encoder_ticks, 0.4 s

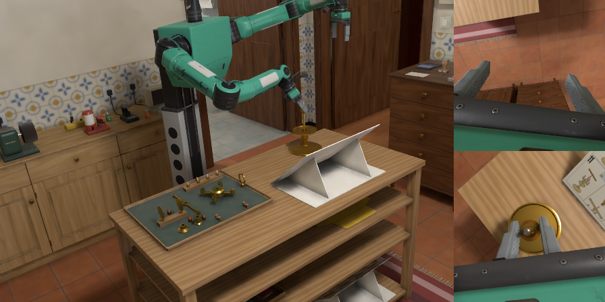R joints 69 16 -88 102 -134 70 51, 569 93 211, 40 32 -86, 63 -78 0, 28. L joints 108 57 -92 85 -82 104 -101, 623 420 483, 0 0 -100, -77 64 0, 110. Torso joints 753. Base. Camera 1443 -1738 902, -54 74 -40, 83 55 -10
2836,2232,1048,3211,525,2847,2626,28,3271,2695,1006,3015,1119,3230,899,110,753,0,0,2048

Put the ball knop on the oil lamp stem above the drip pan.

2785,2226,1010,3164,466,2787,2628,18,3271,2695,1005,3015,1119,3230,900,110,754,0,0,2048
